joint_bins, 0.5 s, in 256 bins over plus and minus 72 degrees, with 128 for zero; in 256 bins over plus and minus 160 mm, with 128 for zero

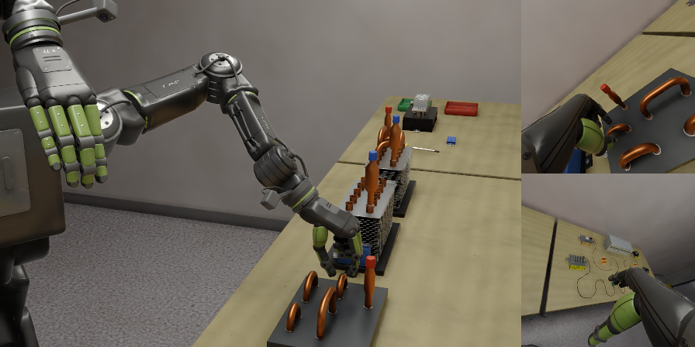R joints 124 8 -79 90 -93 101 -99, 423 55 379, 0 0 -100, 100 0 0, 96, tips 15 -12 123, 21 106 124, 4 106 125, -13 107 122, -28 104 102. L joints 44 108 -68 119 39 -44 81, 370 548 68, 12 9 -99, -81 -57 -15, 9, tips 15 -30 124, 15 -64 126, 7 -44 74, -10 -40 66, -21 -39 59. Torso joints 413. Base. Camera 1156 -205 610, -77 56 -31, 59 81 0

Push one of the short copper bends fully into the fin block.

128 128 128 128 128 128 128 255 128 128 128 128 128 128 128 128 128 128 128 128 128 128 128 128 126 125 128 123 128 132 23 128 127 128 128 128 128 128 128 128 128 128 128 128 128 128 128 128 128 128
